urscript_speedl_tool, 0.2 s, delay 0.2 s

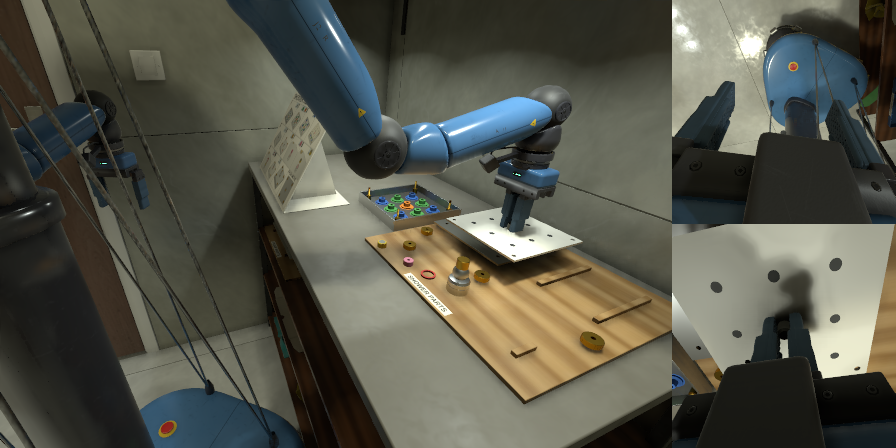R 364 299 594, 0 100 0, 39 0 -92, 13. L -527 331 752, 0 100 0, 100 0 -9, 94. Base. Camera 377, 1 46 89, 100 -1 0

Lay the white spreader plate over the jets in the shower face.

speedl(in_tool([-0.052, -0.242, -0.003, 0.00, 0.00, 0.00]), a=5) # right
rq_move(255) # right
speedl(in_tool([0.000, 0.000, 0.000, 0.00, 0.00, 0.00]), a=5) # left
rq_move(0) # left
set_base([0.000, 0.000, 0.00])
